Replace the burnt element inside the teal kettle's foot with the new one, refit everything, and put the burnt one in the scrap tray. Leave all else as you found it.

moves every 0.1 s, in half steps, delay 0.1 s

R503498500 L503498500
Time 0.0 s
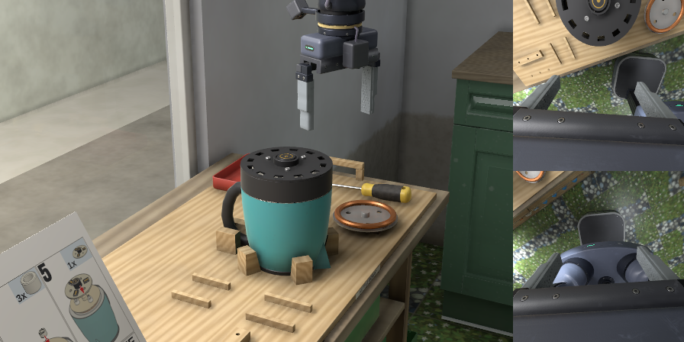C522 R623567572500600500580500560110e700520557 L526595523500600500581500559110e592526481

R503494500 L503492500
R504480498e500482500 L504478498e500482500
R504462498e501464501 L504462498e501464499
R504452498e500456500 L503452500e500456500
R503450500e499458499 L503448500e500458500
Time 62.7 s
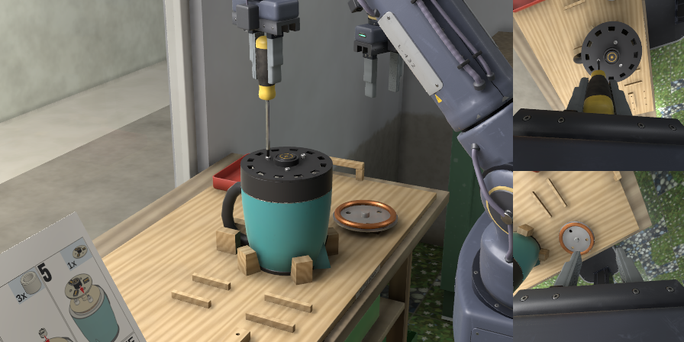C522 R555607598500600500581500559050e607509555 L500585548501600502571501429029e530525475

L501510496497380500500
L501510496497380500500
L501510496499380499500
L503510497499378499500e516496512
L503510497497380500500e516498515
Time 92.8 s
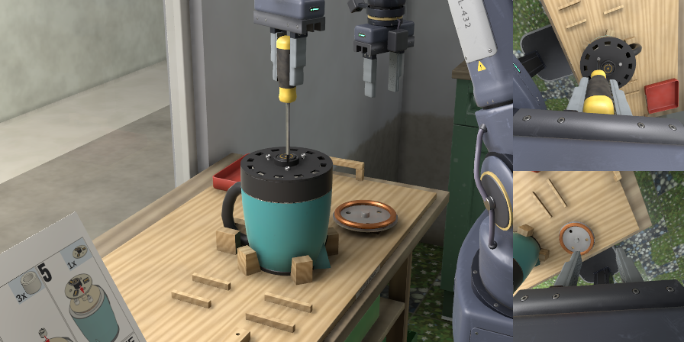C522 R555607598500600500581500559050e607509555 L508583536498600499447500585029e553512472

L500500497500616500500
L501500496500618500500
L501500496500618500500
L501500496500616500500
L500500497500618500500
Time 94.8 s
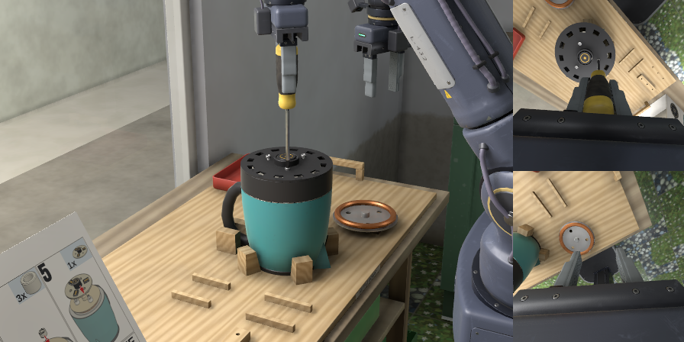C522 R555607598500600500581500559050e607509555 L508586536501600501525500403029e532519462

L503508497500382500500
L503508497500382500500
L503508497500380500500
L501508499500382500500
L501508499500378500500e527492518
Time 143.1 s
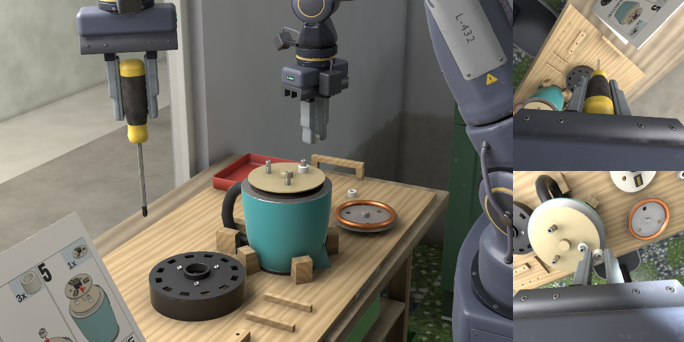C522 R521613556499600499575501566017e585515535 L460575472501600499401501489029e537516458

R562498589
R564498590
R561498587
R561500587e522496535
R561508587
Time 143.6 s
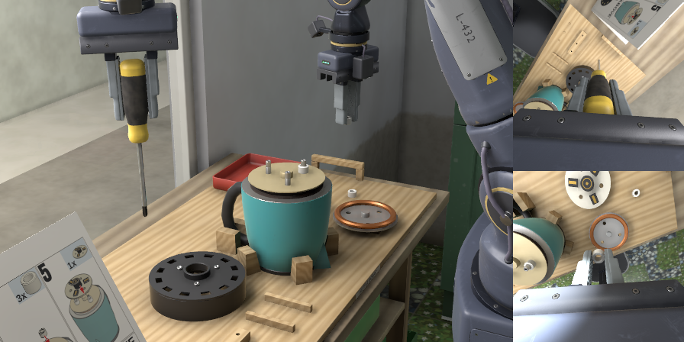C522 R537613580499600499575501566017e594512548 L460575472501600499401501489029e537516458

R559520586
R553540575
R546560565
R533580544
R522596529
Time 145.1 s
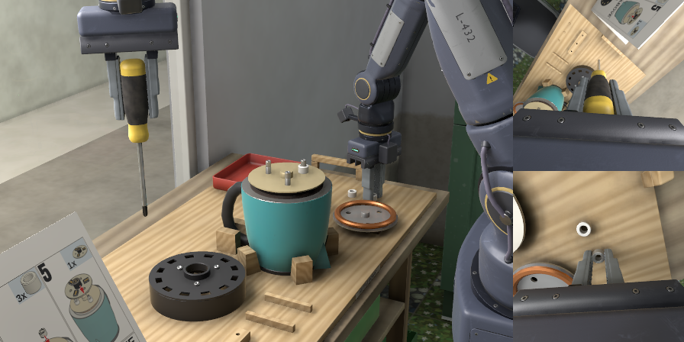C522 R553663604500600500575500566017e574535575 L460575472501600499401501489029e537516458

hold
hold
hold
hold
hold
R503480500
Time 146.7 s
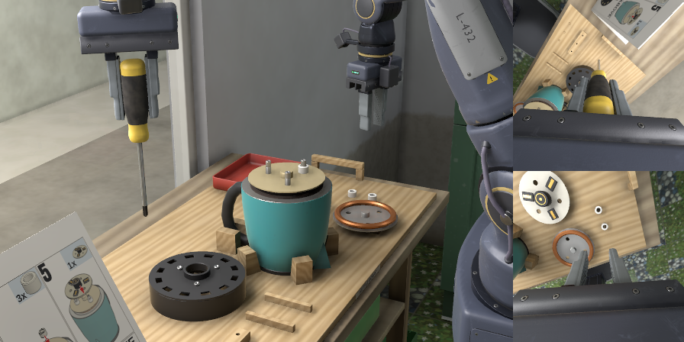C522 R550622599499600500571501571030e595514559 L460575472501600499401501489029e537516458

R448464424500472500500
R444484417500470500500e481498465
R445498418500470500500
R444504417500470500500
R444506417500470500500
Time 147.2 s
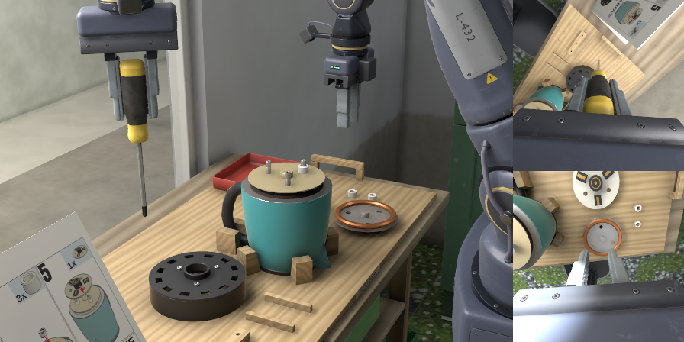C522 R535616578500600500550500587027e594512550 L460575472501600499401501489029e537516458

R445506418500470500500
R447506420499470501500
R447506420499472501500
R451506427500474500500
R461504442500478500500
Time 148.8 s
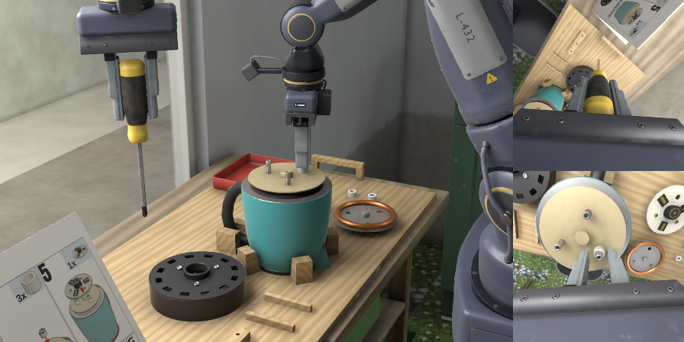C522 R515622548500600500515500599027e579519539 L460575472501600499401501489029e537516458

R504510501
hold
hold
R501498501500500500483
hold
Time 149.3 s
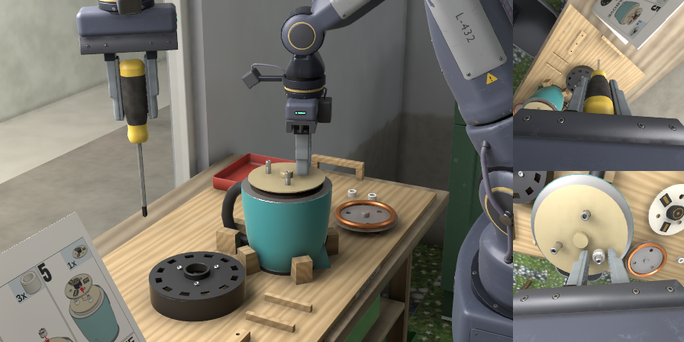C522 R515625548500600500515500599027e578519540 L460575472501600499401501489029e537516458

hold
hold
hold
hold
hold
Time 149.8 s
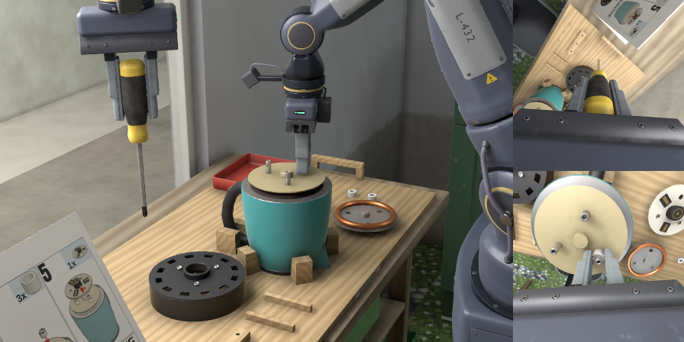C522 R515625549500600500515500599017e577519540 L460575472501600499401501489029e537516458

hold
R503500500500500500504
hold
hold
R504502498
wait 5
R504482501e507496493
R504462501
R507448504
R517450514
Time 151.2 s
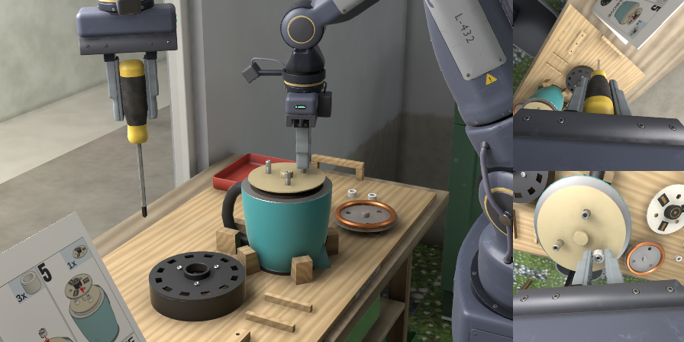C522 R515619549500600500515500599017e581517539 L460576472501600499401501489029e537516458

R538466536
R556484555
R569496570
R575498575
R579498577
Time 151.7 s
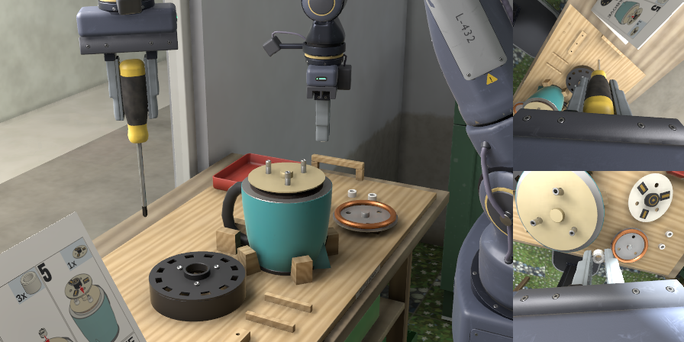C522 R525614559500600500515500599017e590513545 L460575472501600499401501489029e537516458

R577500575
R577500578
R576500577
R577508575
R574520573e526500522
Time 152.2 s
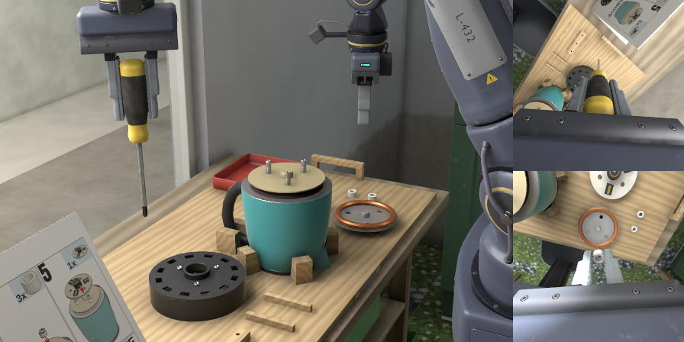C522 R546614580500600499515501599017e605510555 L460575472501600499401501489029e537516458

R566540564e502506521
R554562553e480512525
R541584538e456520530
R525594523e440528534
R513600512e430538539
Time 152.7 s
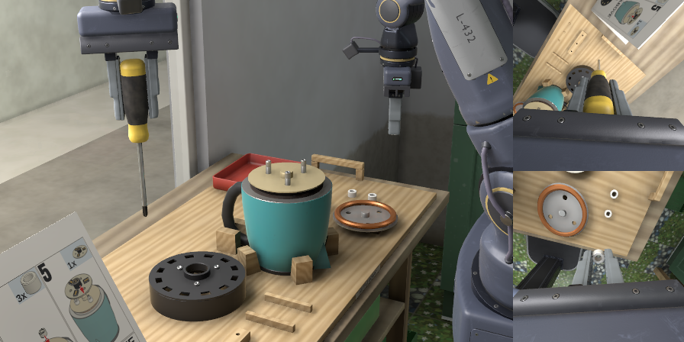C522 R561628597500600499515501599017e604512563 L460575472501600499401501489029e537516458

R506602503
R501598499
R501592499
R501570499
R501550499
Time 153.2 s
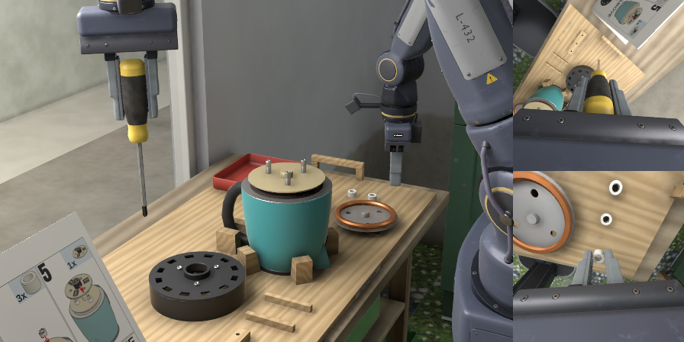C522 R563655598501600499515500599017e586525574 L460575472501600499401501489029e537516458

R501530499
R503518500501500501513
R501508499
R501502499
hold
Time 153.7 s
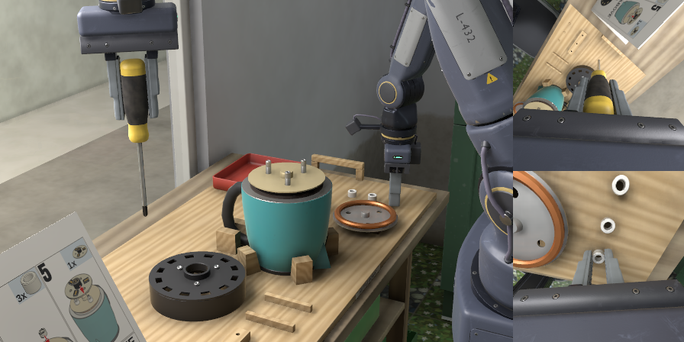C522 R563663598500600500515500599017e581531578 L460575472501600499401501489029e537516458

hold
hold
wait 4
R500498500
hold
R501498499
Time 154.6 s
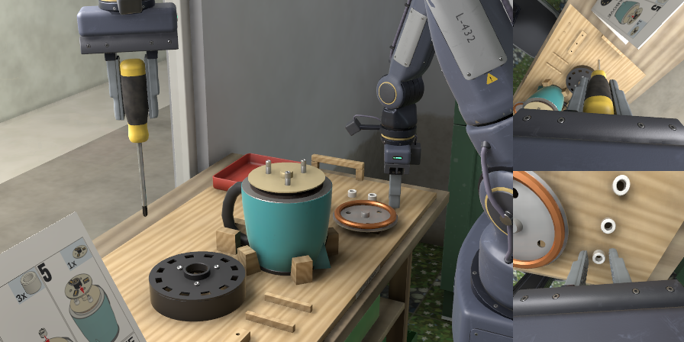C522 R563663598500600500515500599030e581531578 L460575472501600499401501489029e537516458

hold
hold
R501476499
R501452499
R500426500
R501408501
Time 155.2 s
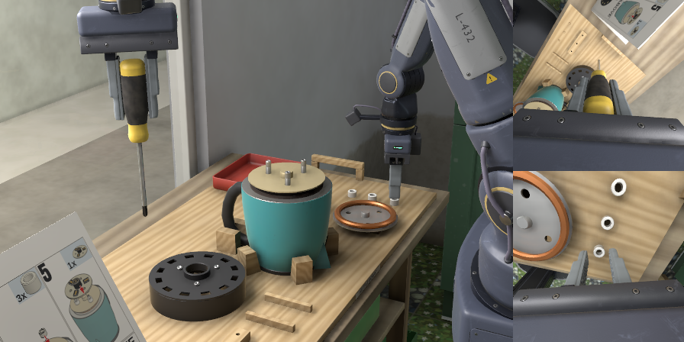C522 R563656598500600500515500599030e584527576 L460575472501600499401501489029e537516458

R501394499
R498390496
R491394489499502499500
R481396479499504499500
R462412462500506500500e533476459
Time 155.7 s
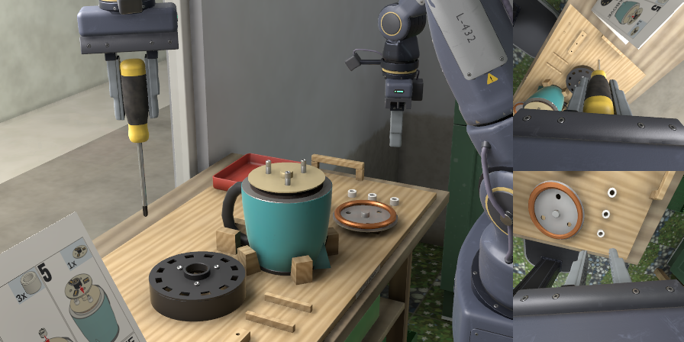C522 R561628597500600500516500599030e602513564 L460575472501600499401501489029e537516458

R444430445500510500500
R430456431500514500500
R424478426500514500500
R424494423500514500500
R423502422500514500500
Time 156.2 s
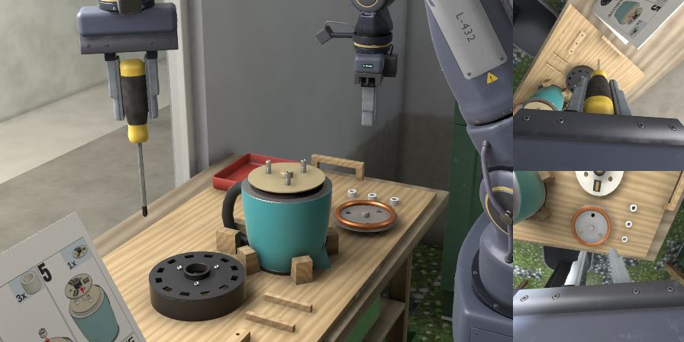C522 R544615580500600500526500597030e603510554 L460575472501600499401501489029e537516458

R423506422500514500500
R424506423500514500500
R424506423499514501500
R425506425499514501500e442526451
R427506426499514501500
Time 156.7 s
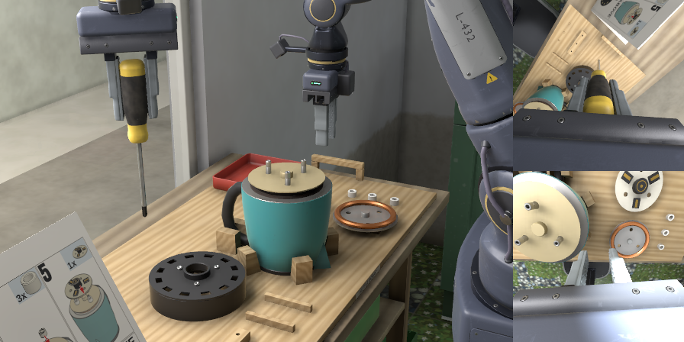C522 R521617557500600500540500592030e584515540 L460575472501600499401501489029e537516458

R431506433499512501500
R446504447499510501500
R462502462501508501500
R481500479
hold
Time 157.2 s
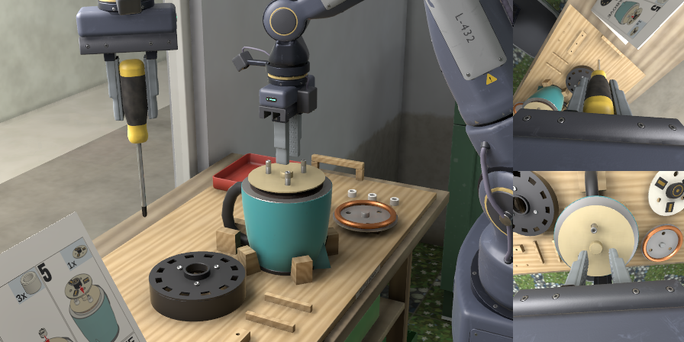C522 R508618544500600501548499588030e576521532 L460575472501600499401501489029e537516458

hold
R504498501
R503498500
R503506500
R501520501
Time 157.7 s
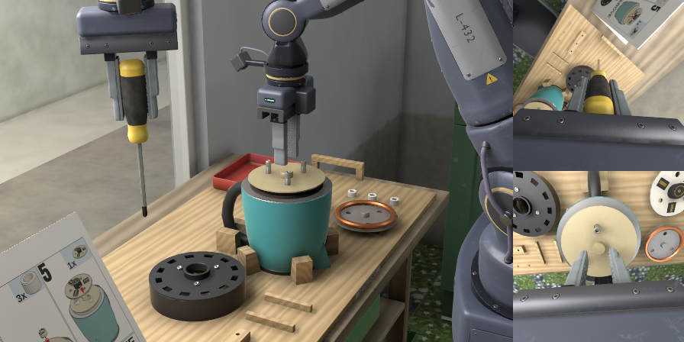C522 R508618544500600500548500588030e575521532 L460575472501600499401501489029e537516458

R503526503499502499500
R503524503
R501518501
R503512500
R503508500
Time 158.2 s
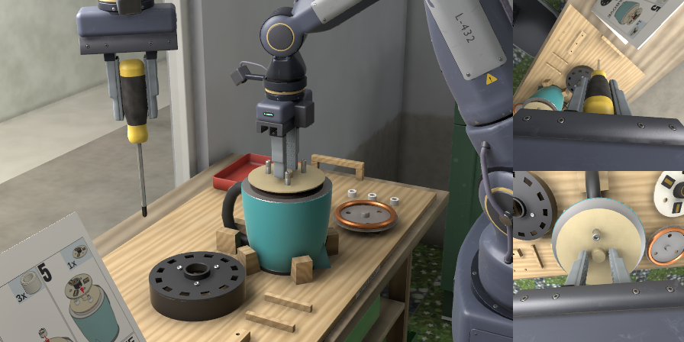C522 R507624544501600500549500587030e572523532 L460576472501600499401501489029e537516458

hold
hold
R503498500499500501485
hold
hold
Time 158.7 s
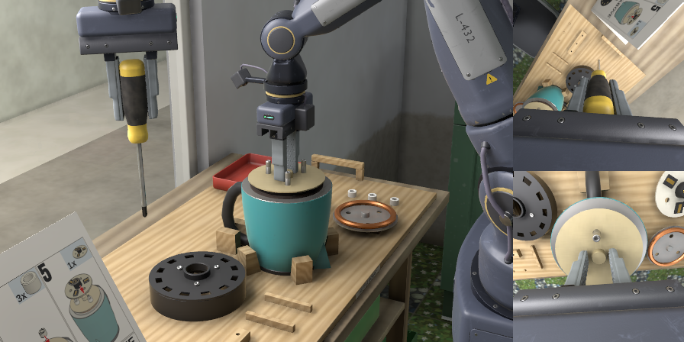C522 R508625544500600499549501587030e572523532 L460575472501600499401501489029e537516458

hold
hold
hold
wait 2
R503478500
R503460500
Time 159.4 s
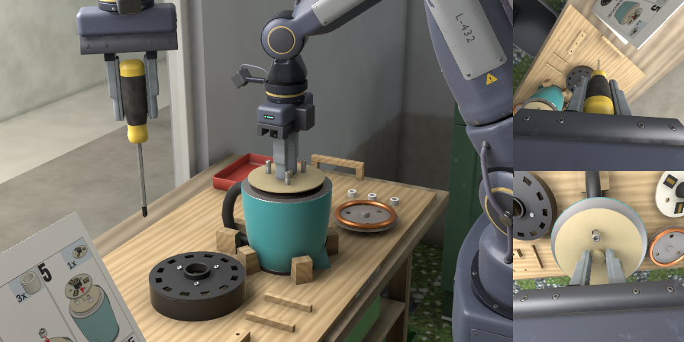C522 R508625544500600499549501587021e572523532 L460575472501600499401501489029e537516458

R503450494
R501450484
R499462458
R498480429
R497494410e500506450
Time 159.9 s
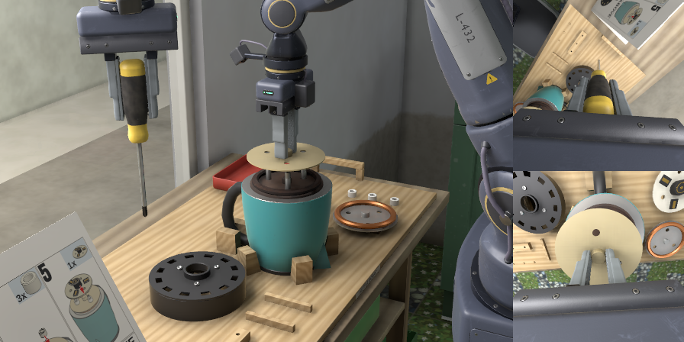C522 R507614538500600499549501587021e577520529 L460575472501600499401501489029e537516458

R494498398500498500500
R494506395
R495514400
R497532404
R499554419
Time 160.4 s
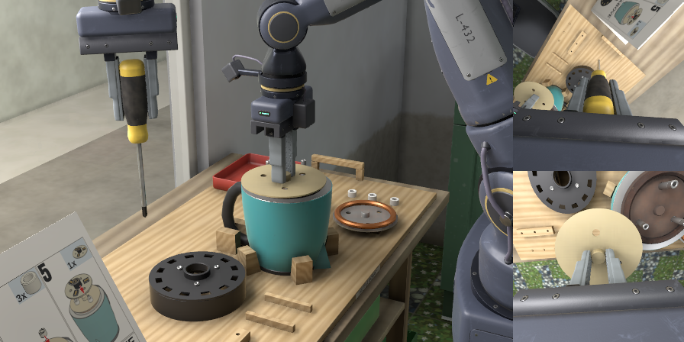C522 R505616510500600500548500588021e575524514 L460575472501600499401501489029e537516458

R498576443499498501500
R499590463
R502598483
R503602494e461548480
R503594500e461550483
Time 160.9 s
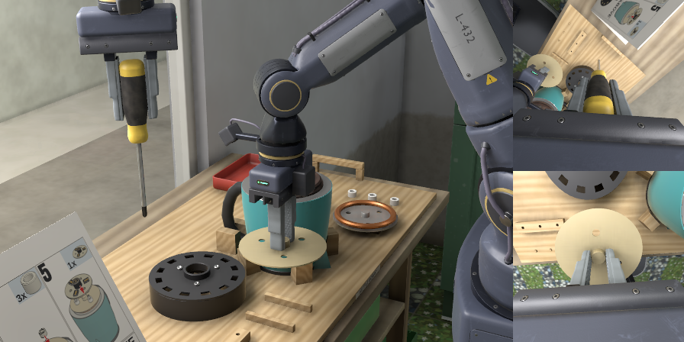C522 R505636499500600500547500588021e568533508 L460576472501600499401501489029e537516458

R503586503
R504570501
R503548503
R503530500
R503516500500500500512
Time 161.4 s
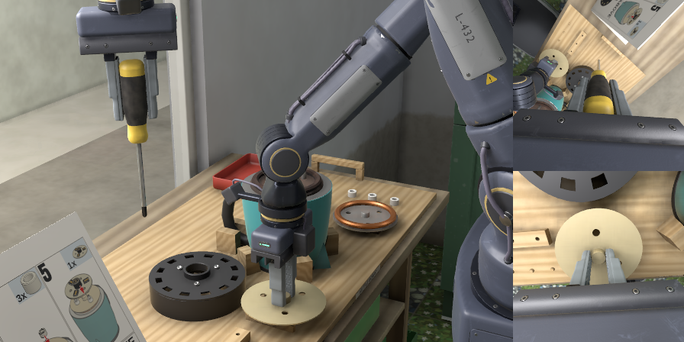C522 R505658499500600499547501588021e560544505 L460576472501600499401501489029e537516458

R503508500
R501500501
hold
hold
hold
hold
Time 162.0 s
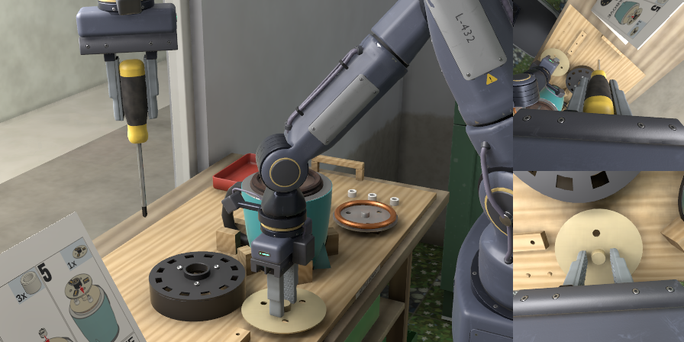C522 R505660499500600499547500588033e559546505 L460576472501600499401501489029e537516458

hold
R503498503
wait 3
R503480500
R503460500
R503436500
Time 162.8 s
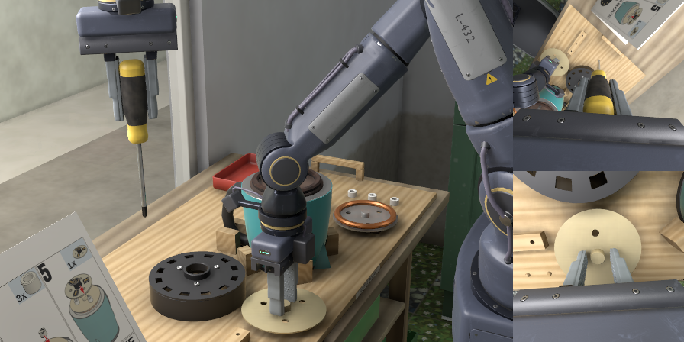C522 R505659499500600499547500588033e560544505 L460576472501600499401501489029e537516458

R503420500
R503408500
R502404504
R502400513
R505404524500500500492
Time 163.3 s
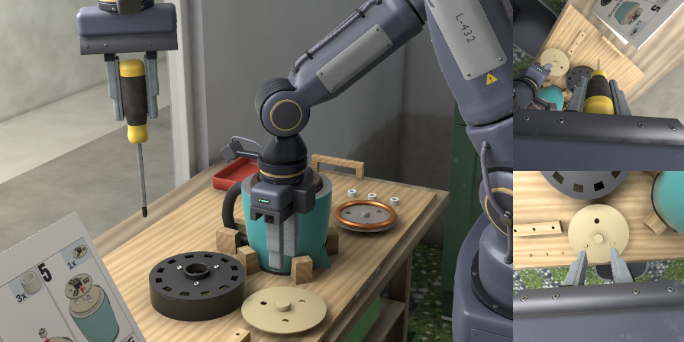C522 R505638499500600499547501588033e568533508 L460576472501600499401501489029e537516458

R507416542
R508430562e525468532
R507452580
R509474593501502501500
R510492597
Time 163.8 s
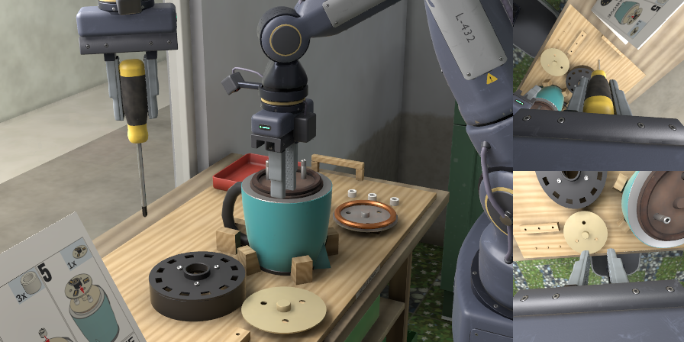C522 R506617512500600499547501588025e576523517 L460575472501600499401501489029e537516458

R510502600501500501500
R509508593
R510508586501500501500
R506506569
R506504549
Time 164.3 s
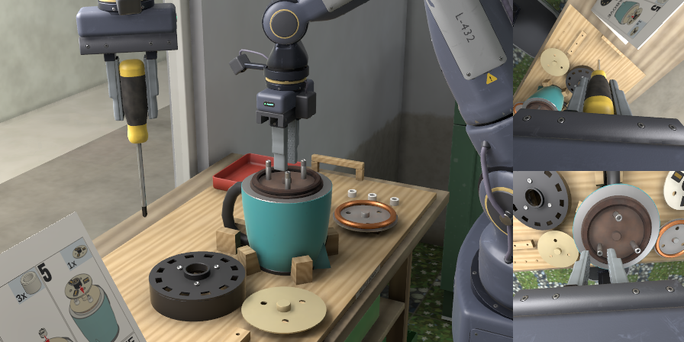C522 R507617538499600500548501588025e576520529 L460576472501600499401501489029e537516458

R505502527
hold
R503498500
hold
R503500500
R503516500
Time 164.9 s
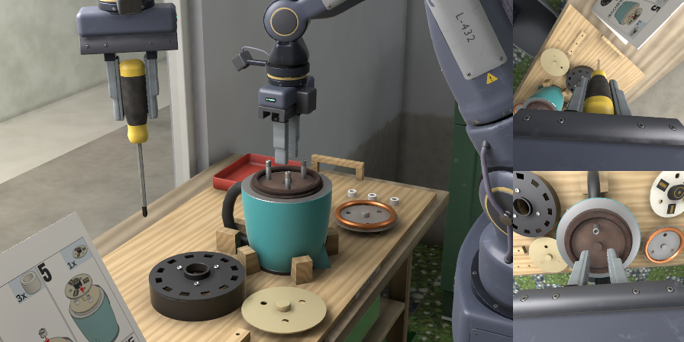C522 R508618544499600500548500588025e576520532 L460575472501600499401501489029e537516458

R503532500
R501536499500500497500
R503534497
R501524499
R503514500
